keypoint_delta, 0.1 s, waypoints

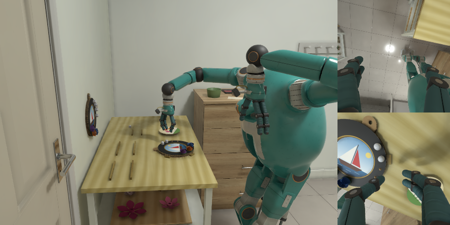R -5 536 1488, 0 100 0, -61 0 79, 37, tips 0 -28 145, 12 26 147, -12 26 147. L 294 305 901, 1 100 0, -22 0 98, 126, tips 0 75 145, 12 -74 147, -12 -74 147. Base. Camera 619, 0 28 96, 100 0 0

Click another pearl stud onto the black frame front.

R510500610503500496497500504t500500500i500500500m500500500 L501500500498499501498501501 B500500500
